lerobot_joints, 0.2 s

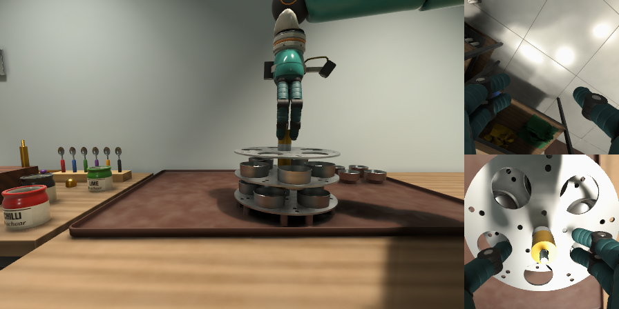R joints 107 120 -72 117 -69 90 79, 374 -441 156, 0 3 -100, -57 82 2, 64, tips 0 -41 145, 12 40 146, -12 40 146. L joints 143 98 -103 109 -69 92 113, 456 357 177, 0 0 -100, 24 97 0, 66, tips 0 42 145, 12 -41 147, -12 -40 147. Torso joints 375. Base. Head -46 7. Camera 158 -66 159, 69 -71 -12, -72 -70 0
{"right_j1.pos": 107.5, "right_j2.pos": 120.0, "right_j3.pos": -72.2, "right_j4.pos": 117.3, "right_j5.pos": -68.6, "right_j6.pos": 90.3, "right_j7.pos": 79.1, "right_grip.pos": 51, "right_thumb_x.pos": 0.0, "right_thumb_y.pos": -41.1, "right_thumb_z.pos": 145.0, "right_index_x.pos": 11.5, "right_index_y.pos": 40.0, "right_index_z.pos": 146.3, "right_middle_x.pos": -11.5, "right_middle_y.pos": 40.1, "right_middle_z.pos": 146.4, "left_j1.pos": 142.5, "left_j2.pos": 98.2, "left_j3.pos": -103.4, "left_j4.pos": 108.7, "left_j5.pos": -69.4, "left_j6.pos": 91.5, "left_j7.pos": 113.2, "left_grip.pos": 52, "left_thumb_x.pos": 0.0, "left_thumb_y.pos": 42.3, "left_thumb_z.pos": 145.2, "left_index_x.pos": 11.5, "left_index_y.pos": -40.5, "left_index_z.pos": 146.5, "left_middle_x.pos": -11.5, "left_middle_y.pos": -40.4, "left_middle_z.pos": 146.7, "t1.pos": 374.7, "forward.pos": 0.0, "left.pos": 0.0, "turn_left.pos": 0.0, "pan.pos": -45.9, "tilt.pos": 6.8}

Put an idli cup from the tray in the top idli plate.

{"right_j1.pos": 108.3, "right_j2.pos": 120.2, "right_j3.pos": -70.1, "right_j4.pos": 116.1, "right_j5.pos": -67.4, "right_j6.pos": 93.4, "right_j7.pos": 78.9, "right_grip.pos": 51, "right_thumb_x.pos": 0.0, "right_thumb_y.pos": -40.8, "right_thumb_z.pos": 144.9, "right_index_x.pos": 11.5, "right_index_y.pos": 40.1, "right_index_z.pos": 146.1, "right_middle_x.pos": -11.5, "right_middle_y.pos": 40.3, "right_middle_z.pos": 146.4, "left_j1.pos": 142.5, "left_j2.pos": 98.3, "left_j3.pos": -103.4, "left_j4.pos": 108.7, "left_j5.pos": -69.4, "left_j6.pos": 91.5, "left_j7.pos": 113.2, "left_grip.pos": 53, "left_thumb_x.pos": 0.0, "left_thumb_y.pos": 42.5, "left_thumb_z.pos": 145.1, "left_index_x.pos": 11.5, "left_index_y.pos": -40.4, "left_index_z.pos": 146.4, "left_middle_x.pos": -11.5, "left_middle_y.pos": -40.8, "left_middle_z.pos": 146.7, "t1.pos": 374.7, "forward.pos": 0.0, "left.pos": -0.1, "turn_left.pos": 0.0, "pan.pos": -45.7, "tilt.pos": 6.9}
